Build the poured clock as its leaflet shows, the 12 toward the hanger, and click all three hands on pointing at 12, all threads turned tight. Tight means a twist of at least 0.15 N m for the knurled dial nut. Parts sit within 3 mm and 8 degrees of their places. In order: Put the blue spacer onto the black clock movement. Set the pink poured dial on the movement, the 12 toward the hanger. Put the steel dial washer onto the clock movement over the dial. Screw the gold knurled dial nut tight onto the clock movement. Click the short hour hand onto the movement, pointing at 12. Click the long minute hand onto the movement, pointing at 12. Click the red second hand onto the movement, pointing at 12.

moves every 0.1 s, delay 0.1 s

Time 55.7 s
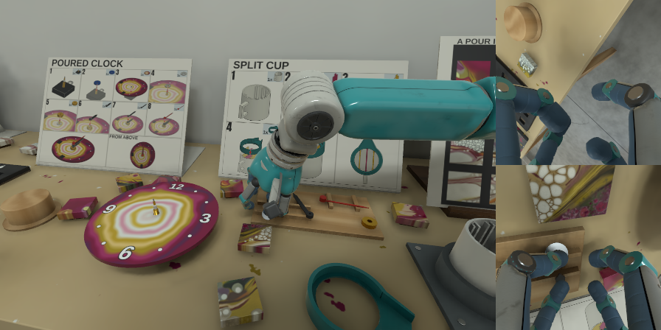C527 R505564344475589537449455574032t500477623i523500623m500523623r478500623e591515319 L402537284481586546588536469032t500526622i519500591m500480623r481500591e387522199 E466527

R500498502
R501497503
R501498503
R501498502
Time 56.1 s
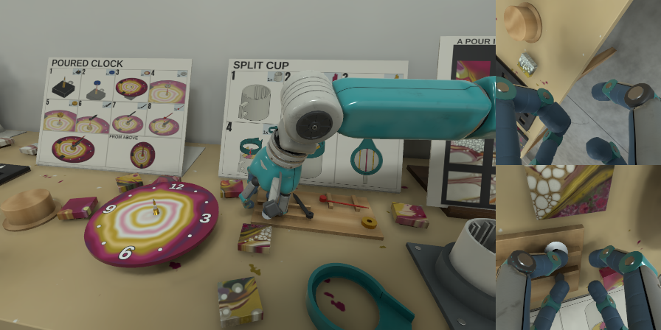C527 R505564345475589537449455574032t500477623i523500623m500523623r478500623e591514319 L402537284481586546588536469032t500526622i519500591m500480623r481500591e388522199 E466527

R501498502
R501499502
R501499502
hold
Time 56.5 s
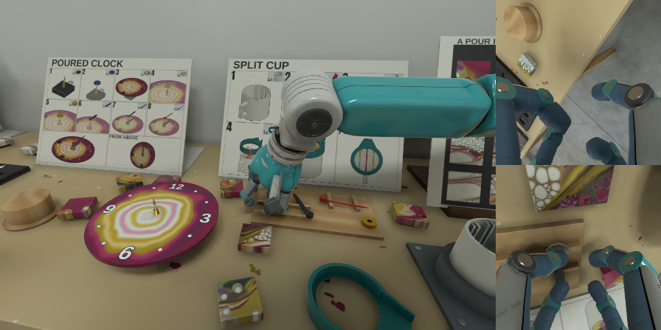C527 R505564346475589537449455574032t500477623i523500623m500523623r478500623e591514319 L402537284481587546588536469032t500526622i519500591m500480623r481500591e388522199 E466527

R500499500
R500499500
hold
hold
hold
